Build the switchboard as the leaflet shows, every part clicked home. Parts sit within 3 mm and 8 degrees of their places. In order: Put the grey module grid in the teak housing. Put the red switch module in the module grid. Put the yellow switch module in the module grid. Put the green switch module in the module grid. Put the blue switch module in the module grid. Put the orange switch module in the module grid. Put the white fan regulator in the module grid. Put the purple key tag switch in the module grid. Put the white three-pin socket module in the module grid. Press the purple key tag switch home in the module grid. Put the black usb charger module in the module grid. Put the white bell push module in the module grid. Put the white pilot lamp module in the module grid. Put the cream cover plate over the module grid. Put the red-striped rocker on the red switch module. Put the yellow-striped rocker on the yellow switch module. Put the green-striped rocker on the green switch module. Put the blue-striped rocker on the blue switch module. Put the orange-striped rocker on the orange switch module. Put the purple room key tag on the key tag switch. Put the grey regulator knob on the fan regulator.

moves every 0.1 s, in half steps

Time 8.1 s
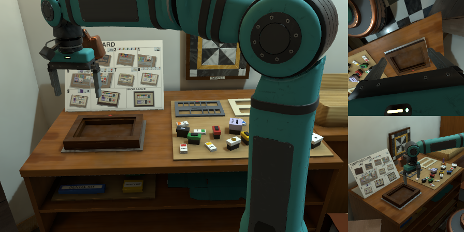C526 R432576442500600500401500511110

R502498499500500500460
R514498508500502500460
R533498528500506500460
R560500552501512502460
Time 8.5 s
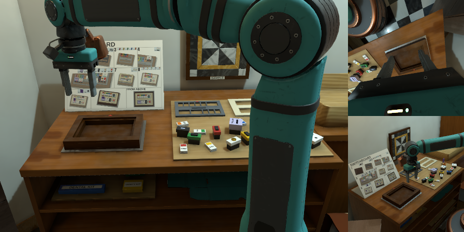C526 R434576444500600500401500513054

R583500573501520502464
R597502586502526499500
R602504590502530499500
R603508592502534499500
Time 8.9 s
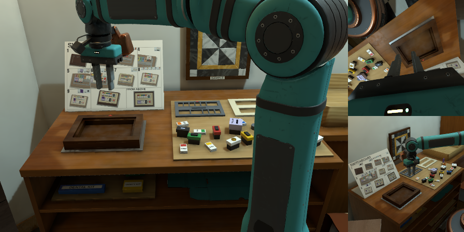C526 R449577459500600500404500527028

R605508593502538499500
R606510595502544499500
R606510595501550497500
R605514593500556500500
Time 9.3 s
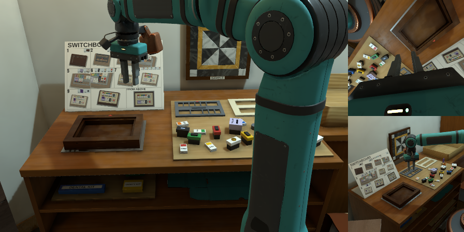C526 R467579475500600500414500551028

R603514594500560500500
R603516594502562499500
R603518594501562497500
R605524593501562497500
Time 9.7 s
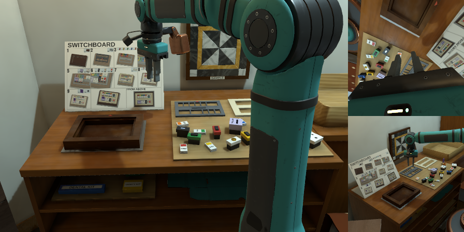C526 R484582491499600500437500578028

R604528591501560497500
R603530592502558499500
R600534591502554499500
R599542590502548499500
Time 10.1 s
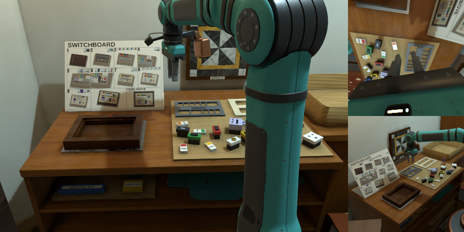C526 R500588507499600500466500594028

R598550588501542497500
R593560584501536497500
R589572579500532500500
R575582566500526500500
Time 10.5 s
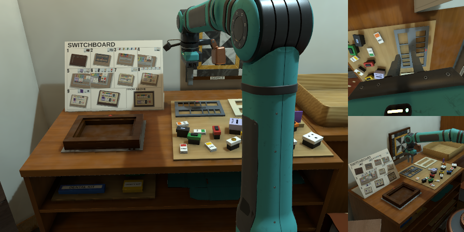C526 R516598521499600500487500599028

R560590552500522500500
R539582534502516499500
R523568517
R511542508
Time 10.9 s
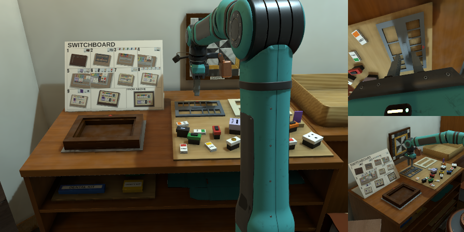C526 R522612527499600500495500600028

R503522501
hold
hold
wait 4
R503494496
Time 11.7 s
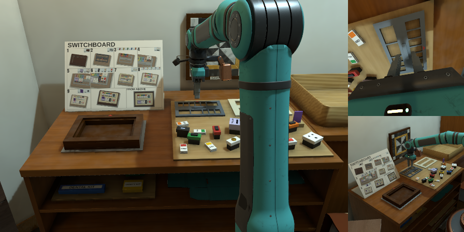C526 R522614527500600500495500600028

hold
hold
hold
R502502499
